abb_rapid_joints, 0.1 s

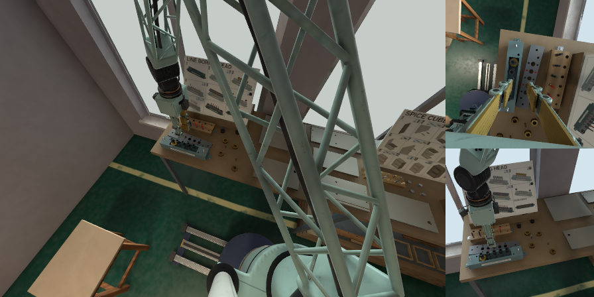R joints -53 41 107 1 32 -38, 478 601 140, 0 1 -100, 100 1 0, 44. Torso joints 225. Base. Camera 47 233 781, 51 18 -84, 33 -94 0
MoveAbsJ [-53.1,41.1,107.0,0.9,31.5,-38.3], vmax, fine, tool0;
g_MoveTo 43.8;
Set_torso [225.1];
Set_base [0.0,0.0,0.0];

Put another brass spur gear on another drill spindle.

MoveAbsJ [-49.6,41.1,110.0,0.1,28.9,-36.3], vmax, fine, tool0;
